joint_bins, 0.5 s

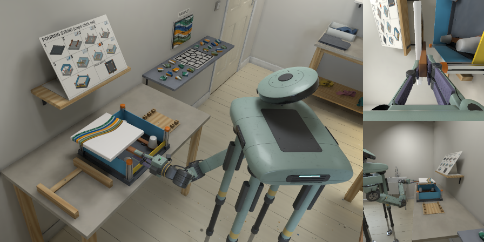R joints -81 45 -50 112 -53 -102 -45, 145 593 1020, 61 79 0, 0 0 -100, 14. Torso joints 609. Base. Camera -919 630 2085, 77 -16 -62, -11 -99 11

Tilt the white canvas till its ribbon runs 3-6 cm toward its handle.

180 81 113 190 122 148 103 1 128 128 128 128
